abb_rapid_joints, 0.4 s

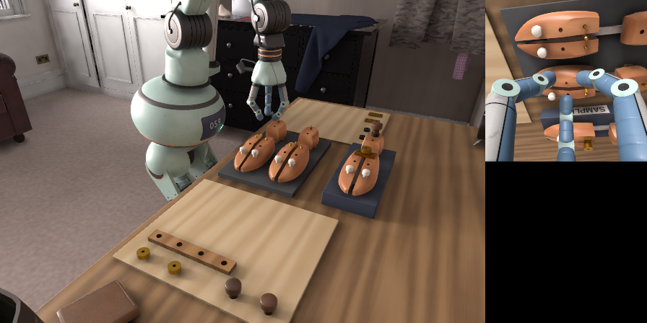R joints 20 10 131 5 32 -79, 319 -121 169, 0 0 -100, 59 81 0, 29, tips 0 -22 147, 20 11 147, -19 11 147. Torso joints 281. Base. Camera 698 -959 538, -42 76 -49, 88 48 0
MoveAbsJ [20.2,10.3,130.5,5.3,32.3,-78.6], vmax, fine, tool0;
g_MoveTo 28.9;
Set_thumb [0.0,-22.3,147.1];
Set_index [19.9,10.9,146.5];
Set_middle [-19.3,11.4,146.7];
Set_torso [281.1];
Set_base [0.0,0.0,0.0];

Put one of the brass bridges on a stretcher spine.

MoveAbsJ [20.3,10.3,130.5,5.4,32.3,-78.8], vmax, fine, tool0;
g_MoveTo 142.1;
Set_thumb [0.0,-82.3,146.1];
Set_index [71.4,40.6,146.5];
Set_middle [-71.2,40.6,146.6];
